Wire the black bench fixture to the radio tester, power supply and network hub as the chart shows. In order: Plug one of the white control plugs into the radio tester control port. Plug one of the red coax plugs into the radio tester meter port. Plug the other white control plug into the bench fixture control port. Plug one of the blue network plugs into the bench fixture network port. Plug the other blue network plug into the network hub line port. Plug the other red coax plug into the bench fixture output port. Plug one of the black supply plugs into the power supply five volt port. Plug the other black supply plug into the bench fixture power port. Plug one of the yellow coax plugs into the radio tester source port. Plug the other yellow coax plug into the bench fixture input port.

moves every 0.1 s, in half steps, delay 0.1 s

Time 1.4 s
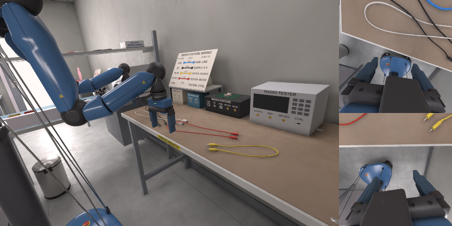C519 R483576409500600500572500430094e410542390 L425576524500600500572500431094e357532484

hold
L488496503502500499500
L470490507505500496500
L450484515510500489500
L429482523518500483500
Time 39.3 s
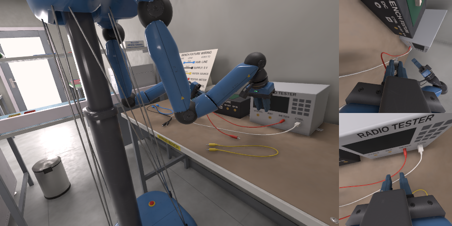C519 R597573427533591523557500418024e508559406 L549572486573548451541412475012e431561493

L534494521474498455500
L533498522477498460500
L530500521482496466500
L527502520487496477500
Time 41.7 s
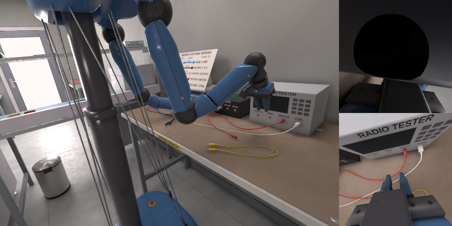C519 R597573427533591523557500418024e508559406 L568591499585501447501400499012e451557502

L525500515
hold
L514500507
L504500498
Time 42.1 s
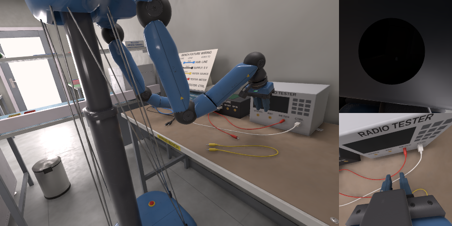C519 R596572427533591523557500418024e508559406 L569591500584501446501400499012e454556504

L494500492
L493500490
hold
hold
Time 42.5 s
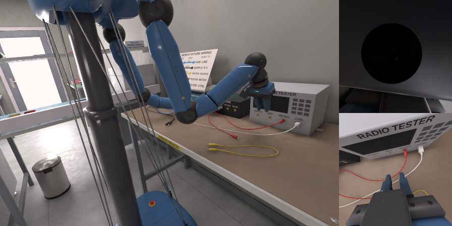C519 R597573428533592523557500418024e509559406 L569591500586501448501400499012e451557502

hold
L499498498500500500500 B500500500
hold
hold
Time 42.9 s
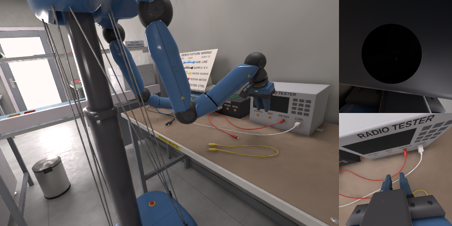C519 R597573427533591523557500418024e509559406 L569591500586501449501400499012e451557502

hold
L500500500500500500500
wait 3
L500500500500500500512
hold
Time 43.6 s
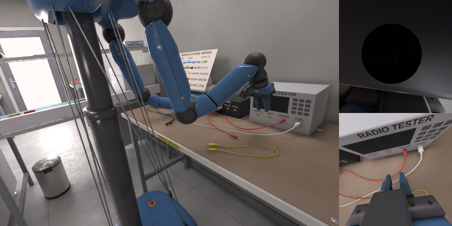C519 R597573427533591523557500418024e509559406 L569591500586501449501400499012e451557502

hold
hold
L500498500
L495498498506502504500
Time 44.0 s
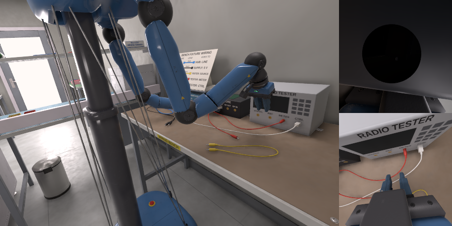C519 R597573427533591523557500418024e509559406 L569591500586501449501400499024e451557502

L486500498512504507500
L471496509518502514500
L452488525522500518500
L438474538517498523500
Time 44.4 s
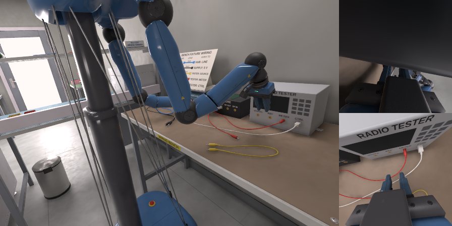C519 R597573427533591523557500418024e509559406 L564590502584514448509401489024e447558501

L431460546507496525500
L426460555500492533500
L423470561499490545500
L423480563500486551500
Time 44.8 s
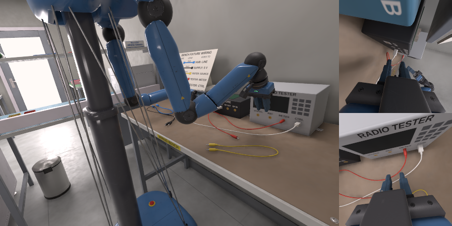C519 R597573427533591523557500418024e509559406 L548583512581536453533407484024e434560497

L424488564501482553503
L426492564503478554500
L430496562505474553500
L432498561506472550500
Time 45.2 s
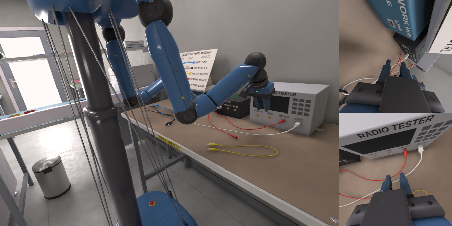C519 R597573427533591523557500418024e509559406 L531580527566567466569428492027e433560496

L432500561508472549500
L432502561510470549500
L432502563513466547500
L431504564518464542500
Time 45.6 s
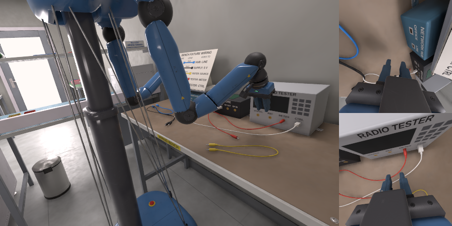C519 R597573427533591523557500418024e509559406 L515580540543589484590457508027e436560500

L431504566522462536500
L429504569527462534500
L425504571529462533500
L420508573529462533500
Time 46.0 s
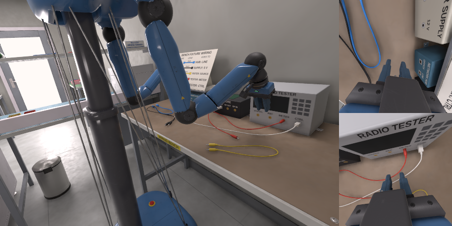C519 R597573427533591523557500418024e509559406 L499581555518598510593480530027e437560501

L417510577528464536500
L414514576522466536500
L416518575515468533500
L421526571509478524500
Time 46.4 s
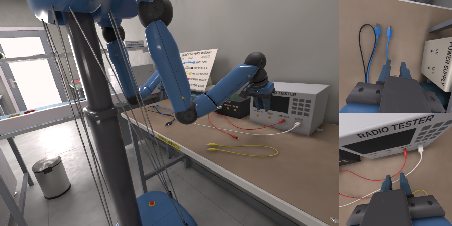C519 R597573427533591523557500418024e509559406 L480583572488595528585495553027e437560502

L429532565
L446532550502498504500
L463528533
L480520518
